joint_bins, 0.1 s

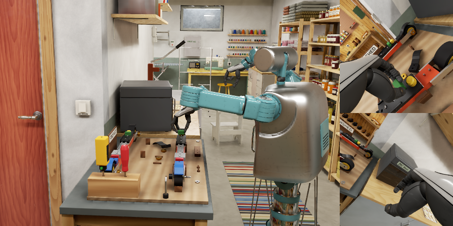R joints 121 75 -76 119 89 -78 31, 459 -308 1217, 17 5 -98, 95 26 18, 21, tips 15 22 125, 15 72 126, 6 44 74. L joints 107 28 -99 108 61 -94 106, 526 130 1016, 0 1 -100, -89 -46 0, 18, tips 15 -31 123, 23 -58 124, 7 -71 126. Torso joints 302. Base. Camera -410 1676 1495, 54 -82 -21, -84 -55 1

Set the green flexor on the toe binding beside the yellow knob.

128 128 128 128 128 128 128 57 128 128 128 128 128 128 128 128 128 128 129 127 130 126 131 123 8 128 128 128 128 128 128 128 128 128 128 128 128 128
